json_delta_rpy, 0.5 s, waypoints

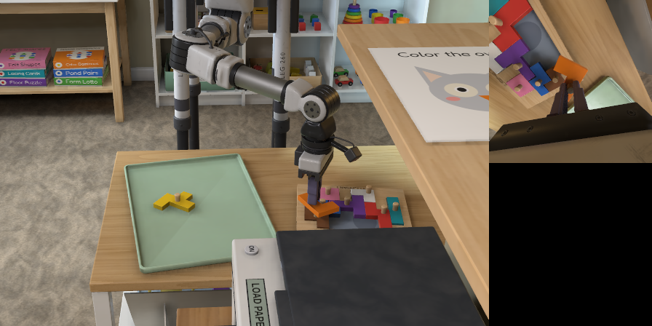R 814 216 98, 1 0 -100, 94 -34 1, 12. Base. Camera 2071 99 903, -87 -2 -50, -3 100 1

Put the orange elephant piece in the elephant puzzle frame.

{"arm": {"position": {"x": -0.9, "y": 80.7, "z": 0.1}, "rotation": {"roll": -0.4, "pitch": -0.1, "yaw": 42.6}, "grip": 0.00}, "base": {"forward": -0.2, "left": 0.1, "turn_left": 0.0}}
